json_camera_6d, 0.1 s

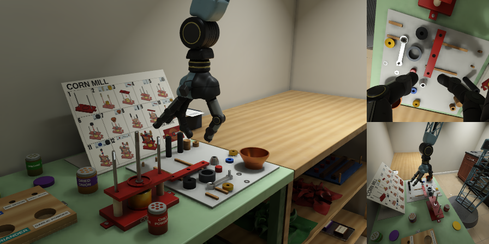R 43 30 956, 0 96 28, -86 -14 49, 38, tips 0 -31 176, 30 125 157, 0 29 178, -30 125 157. Camera 431, -1 -96 -28
{"arm": {"position": [0.043, 0.030, 0.956], "rotation": [-0.511, 0.237, -0.826, -0.859, -0.141, 0.491], "gripper": 0.038, "thumb": [0.000, -0.031, 0.176], "index": [0.030, 0.125, 0.157], "middle": [0.000, 0.029, 0.178], "ring": [-0.030, 0.125, 0.157]}}

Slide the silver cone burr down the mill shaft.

{"arm": {"position": [0.074, 0.042, 0.999], "rotation": [-0.562, 0.237, -0.792, -0.827, -0.154, 0.541], "gripper": 0.038, "thumb": [0.000, -0.033, 0.175], "index": [0.030, 0.124, 0.158], "middle": [0.000, 0.030, 0.178], "ring": [-0.030, 0.125, 0.157]}}
